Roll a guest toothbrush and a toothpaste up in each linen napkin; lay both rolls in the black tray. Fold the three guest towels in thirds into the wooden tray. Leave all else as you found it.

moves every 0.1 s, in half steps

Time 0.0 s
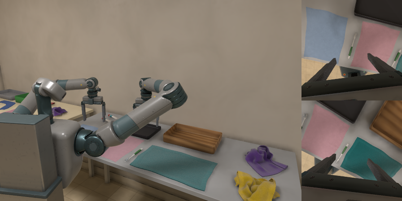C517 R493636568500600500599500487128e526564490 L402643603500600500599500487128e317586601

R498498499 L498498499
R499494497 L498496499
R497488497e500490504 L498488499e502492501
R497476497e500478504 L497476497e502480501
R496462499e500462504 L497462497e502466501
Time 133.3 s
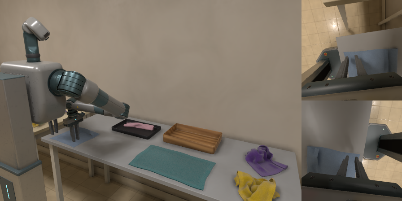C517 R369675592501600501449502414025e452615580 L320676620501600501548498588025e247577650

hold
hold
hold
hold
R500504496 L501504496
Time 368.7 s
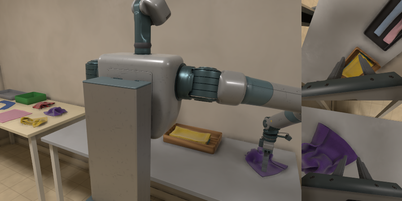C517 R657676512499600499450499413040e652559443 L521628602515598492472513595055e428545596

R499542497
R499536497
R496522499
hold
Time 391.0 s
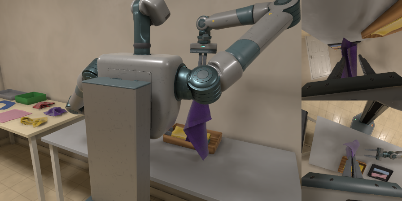C517 R566553531499600500405499530004e626478471 L533638552596521480521500598055e387600561

hold
hold
hold
hold
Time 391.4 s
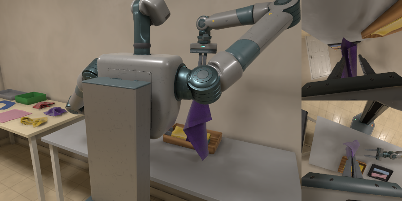C517 R566553531499600500405499530004e626478471 L533638552596521480521500598055e387600561

hold
hold
hold
hold
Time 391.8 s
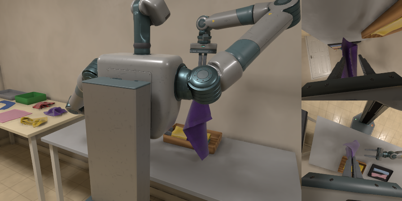C517 R566553531499600500405499530004e626478471 L533638552596521480521500598055e387600561

hold
hold
hold
hold
hold
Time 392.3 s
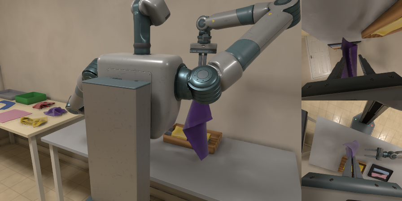C517 R566553531499600500405499530004e626478471 L533638552596521480521500598055e387600561

hold
hold
hold
hold
hold
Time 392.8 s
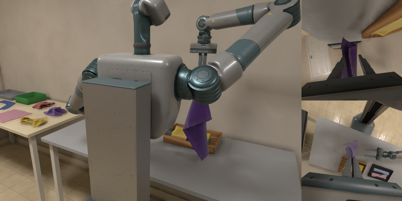C517 R566553531499600500405499530004e626478471 L533638552596521480521500598055e387600561

hold
hold
hold
hold
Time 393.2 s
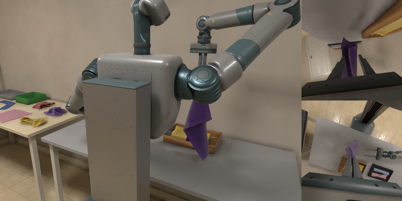C517 R566553531499600500405499530004e626478471 L533638552596521480521500598055e387600561

hold
hold
hold
L501500496500500500495
L510502491500498500500
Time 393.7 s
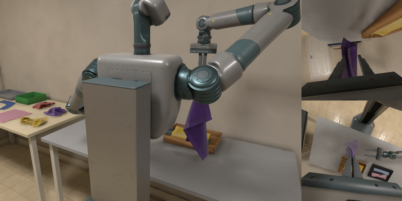C517 R566553531499600500405499530004e626478471 L533638552596521480521500598050e387600561

L521504485500496500494
L540508475500494500500
L554510466502492501494
L565514461502490501500
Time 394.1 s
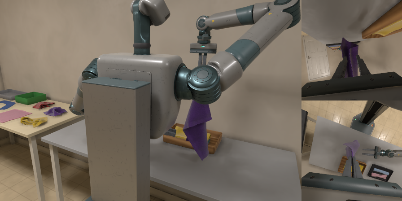C517 R566553531499600500405499530004e626478471 L539640548596521483517500599038e392602563

L567514460502490501500
L567516466
L567514473500496500500
L566514481500496500500
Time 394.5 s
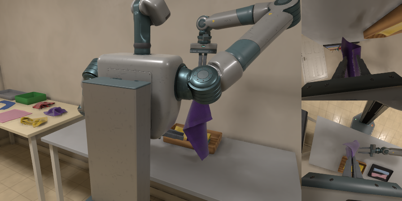C517 R566553531499600500405499530004e626478471 L550643543597521487513500599038e403605566

L565512487
L555512492
L543508494
L525504497
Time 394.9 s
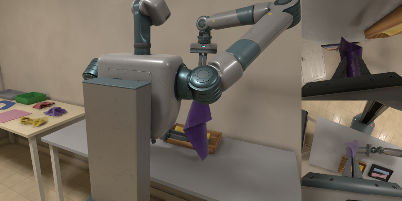C517 R566553531499600500405499530004e626478471 L559645542597521488512500599038e413608568

hold
hold
L501498498500500500486
R499498497
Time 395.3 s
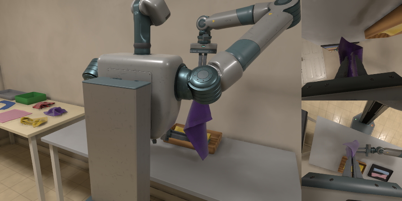C517 R566553531499600500405499530004e626478471 L560645542597521488512500599024e415608569

hold
hold
L499498497500500500488
hold
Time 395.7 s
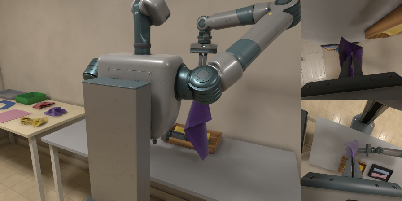C517 R566553531499600500405499530004e626478471 L560645542597521488512500599012e415608569

L499498497500500500488
hold
hold
hold
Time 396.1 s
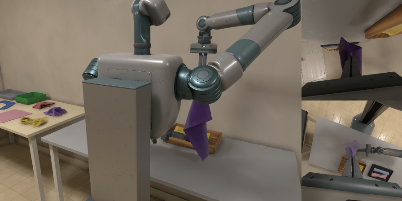C517 R566553531499600500405499530004e626478471 L560645542597521488512500599003e415608569

hold
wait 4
R503500497502496501500 L492496503501502503500
R507502498502492501500 L486494509504504506500
R515506500502482501500 L473490519506510511500
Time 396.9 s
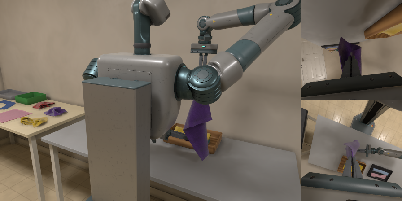C517 R566553531499600500404499528004e627479470 L559644543597522487513499599003e415606570

R522510500503474503500 L461486528507516514500
R530514501503466503500 L449480538509520521500
R534516501504460506500 L439476545512524524500
R536520501504454506500 L433472551512524529500
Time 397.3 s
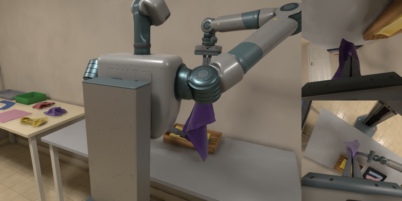C517 R571555531496600501400496509004e631484469 L551641549592533479524496597003e413589581

R538522502506452507500e537548482 L429472554512526530500
R537524504507452505500 L431470555511522532500
R535524505509454506500 L433468555511520532500
R532526506509456506500 L436466552511516532500
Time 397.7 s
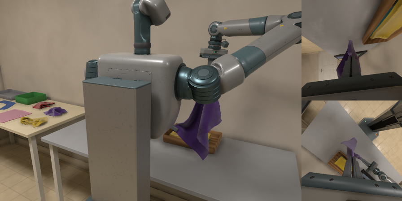C517 R577559532492600504402493483004e637491466 L540637557582549471536495593003e414562591

R529528507509460506500 L440466549511512532500
R528532511509460506500 L442464548511510532500
R528536511510460508500 L442462550511510532500
R529542514510460508500 L442458550513508533500
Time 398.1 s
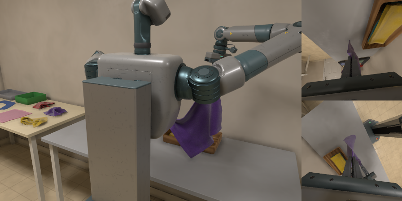C517 R582565534487599506408491461004e641499463 L531631566571564470542497591003e418536594

R529546514512460509500 L443454551512508535500
R528548515514460508500e523552485 L443452551514506536500e540362481
R526550517514460508500 L445452551514506536500e523388479
R523552518514462508500 L446454550514506536500e511412478
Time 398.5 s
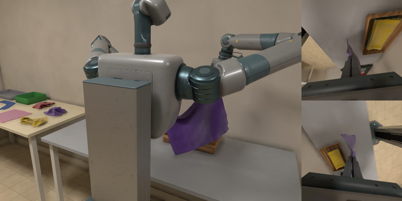C517 R587573537481598509420490441004e646508460 L522624574557578473545498589003e422514592

R520554521514464508500 L448454550516504536500e511426478
R517556522514468508500 L453456548516504536500e514434480
R517556522514470508500 L460456547516502534500e521438480
R515560523516470508500 L467458545516502534500e529442481
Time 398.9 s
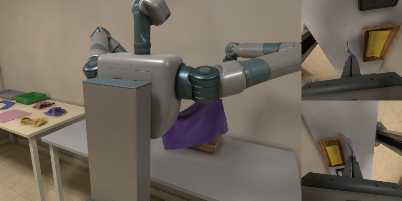C517 R590582541475596512432491427004e648516459 L515617582540589479547500588003e424502588

R514566525516472508500 L470456544516500534500e538442481
R511574528518472509500 L472456543518500535500e547442480
R510578530517474511500 L474454544520500536500e553448480
R510578530517476511500 L477456542520500536500e549460485
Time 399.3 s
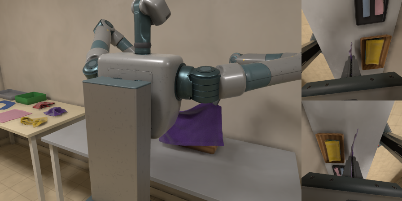C517 R592594546467593516445495417004e650526458 L511610589522597488547500588003e430492585

R511574526516478508500 L478458539519500533500e543474489
R509560521514484508500 L481466531515500527500e532486495
R505544515511488504500 L487474523512500520500e524496499
R501524509 L491484512e514500501
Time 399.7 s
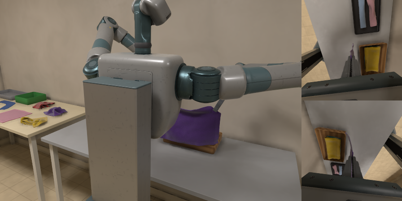C517 R593604549461590519453499412004e651534458 L509605594508600496546500589003e435488583

hold
hold
hold
hold
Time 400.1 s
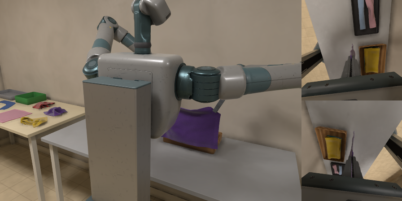C517 R593605550461590520453500411004e651535458 L508605595507600497546500589003e436487583

hold
hold
R496498499500498500500 L496498499
hold
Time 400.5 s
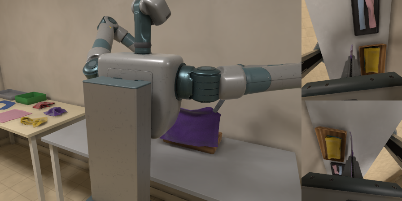C517 R593605550461590520454500411004e651535458 L508605595507600497546500589003e436487583

hold
hold
hold
hold
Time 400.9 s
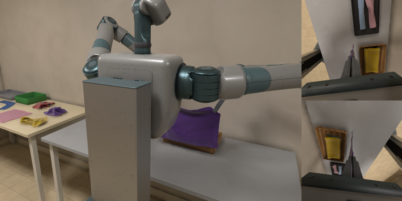C517 R593605550461590520454499411004e651535458 L508605595507600497546500589003e435487583

hold
hold
hold
hold
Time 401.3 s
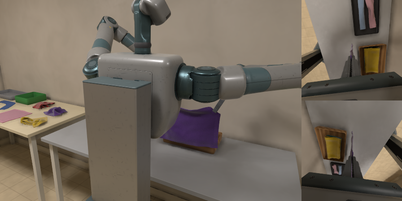C517 R593605550461590520454499411004e651535458 L508605595507600497546500589003e435487583

L498500499499502502500
hold
hold
L497498497500500500500
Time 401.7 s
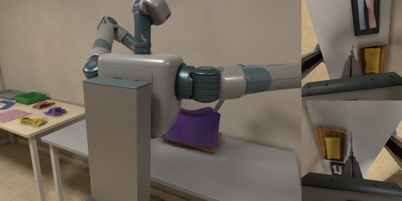C517 R593605550461590520454499411004e651535458 L508605595506600496547501588003e436488583

hold
R496496499
L496498499
hold
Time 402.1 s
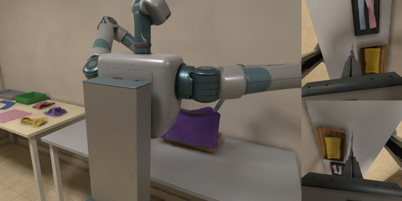C517 R593605550461590520454499411004e651535458 L508605595506600496547500588003e436487583

hold
hold
hold
hold
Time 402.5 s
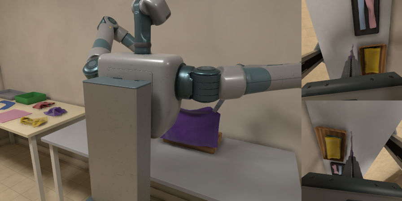C517 R593605550461590520454499411004e651535458 L508605595506600496547500589003e436488583

hold
hold
hold
hold
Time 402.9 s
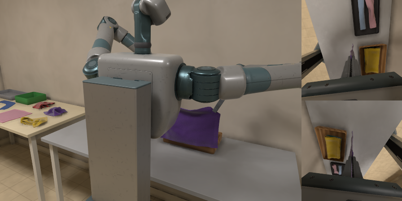C517 R593605550461590520454499411004e651535458 L508605595506600496547500589003e436488583

hold
R497506497 L497506497
R496518494501498498500 L495516491e497524512
R494534489500496496500 L491534486e495540519
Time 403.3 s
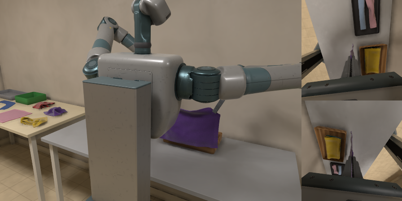C517 R593607550461590520454500411004e651535458 L508606594506600496547500588003e436488583

R493550486500492494500 L486550481502502501500e487556527
R490562483501490492500 L484564476e483570532
R488572480501490492500 L481572471502500501500e482584536
R486574475502490490500 L480576469503500499500e475592535
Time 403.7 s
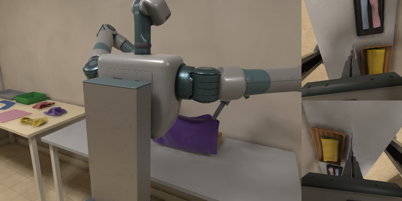C517 R592617547464591518459501409004e651539459 L506617591505600497547500588003e433498588

R487572473502488490500 L479574466503500499500e470598533
R484568470502488490500 L478570463503500499500e472594528
R483566467502488490500 L477566461503500499500e476590523
R479562461502486490500 L476562458504500500500e473592519
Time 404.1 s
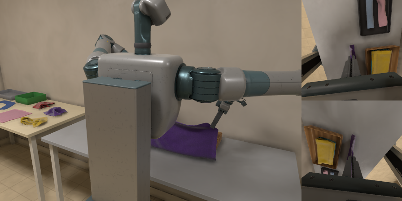C517 R589628543468593517465505407004e651543459 L502628585505600499547499588003e428512592

R476562456503486488500 L473560453e470598516
R474560451503484488500 L471560448e463606513
R473560448503484488500 L468560444503500499500e471596508
R470560445503482488500 L467562442505500498500e481578505
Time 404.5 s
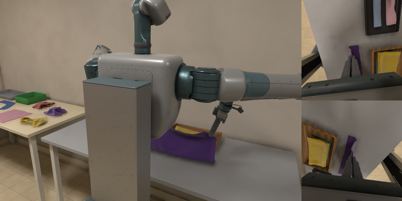C517 R586638535472595516473508404004e651546459 L498638577505600501547497588003e423528595

R471560443503482488500 L468560440e490568503
R471560443503482488500 L470560441504500500500e486578503
R473558444503482488500e499522504 L469558443504500500500e486582499
R472558446503482488500e493538506 L470558445
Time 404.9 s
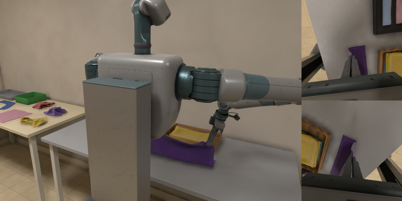C517 R581648526477596514483511402004e650551459 L493648568506600503546495588003e420540595

R471558448503482488500e492538510 L470558445504500500500
R471560448503482488500 L470560445504500500500
R473558448503482488500 L472560446506500500500
R473558448503482488500 L472558446506502500500
